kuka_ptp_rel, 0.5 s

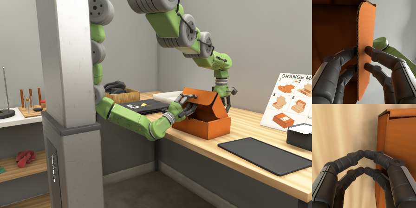R joints -24 54 11 17 151 95 -8, 639 47 894, 4 0 -100, -100 -6 -4, 0, tips 18 -6 146, 18 7 146, -18 6 146, -18 -7 146. L joints -34 -13 -2 80 -122 -74 -17, 484 87 984, 89 4 46, -45 -2 89, 0, tips 18 8 146, 18 -8 147, -18 -8 148, -18 7 146. Torso joints 782. Base. Camera -321 -813 1211, 54 82 -21, 83 -55 -1

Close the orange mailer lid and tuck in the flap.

R: PTP_REL {A1 -0.05, A2 -0.19, A3 0.24, A4 0.06, A5 -0.08, A6 0.11, A7 0.01}
L: PTP_REL {A1 -5.01, A2 -13.03, A3 8.23, A4 16.90, A5 23.60, A6 19.05, A7 -32.88}
L: GRIP(18.8)
L: SET_thumb({thumb_x 0.0, thumb_y 13.8, thumb_z 1.2})
L: SET_index({index_x 0.0, index_y -11.4, index_z 0.6})
L: SET_middle({middle_x 0.0, middle_y -12.4, middle_z -0.4})
L: SET_ring({ring_x 0.0, ring_y 13.8, ring_z -0.6})
